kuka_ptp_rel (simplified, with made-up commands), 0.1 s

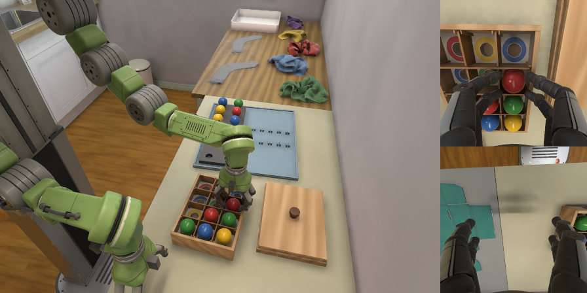R joints 14 -19 68 64 119 149 15, 459 -294 148, 0 0 -100, 0 100 0, 126, tips 18 -74 147, 18 74 147, -18 74 147, -18 -74 147. L joints -19 35 12 50 139 120 -25, 602 18 79, 0 0 -100, 100 -6 0, 41, tips 18 29 146, 18 -28 146, -18 -28 146, -18 29 146. Torso joints 809. Base. Camera 679 -495 784, -17 72 -67, 97 23 0

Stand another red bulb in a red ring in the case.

R: PTP_REL {A1 0.00, A2 -0.08, A3 0.05, A4 0.05, A5 -0.02, A6 0.02, A7 -0.02}
L: PTP_REL {A1 0.10, A2 -0.25, A3 0.49, A4 0.27, A5 -0.44, A6 0.77, A7 -0.54}
L: GRIP(52.8)
L: SET_index({index_x 0.0, index_y -1.0, index_z 0.0})
L: SET_middle({middle_x 0.0, middle_y -1.3, middle_z -0.6})
